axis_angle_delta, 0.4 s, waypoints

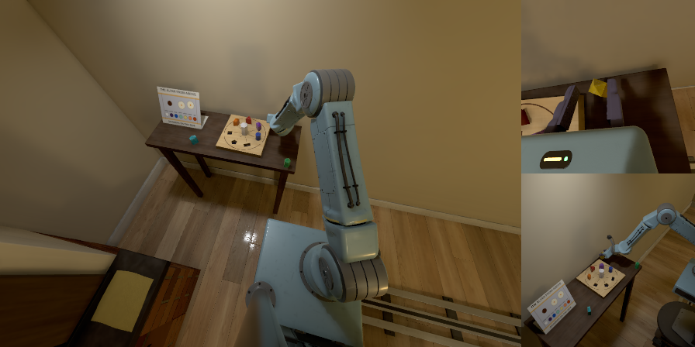R 703 240 61, 80 2 -60, 2 -100 -1, 44. Camera 5 200 699, 48 11 -87, 23 -97 0

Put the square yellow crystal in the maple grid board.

position: 0.5 0.2 -1.9; rotation: -0.10 -0.04 0.99 0.9
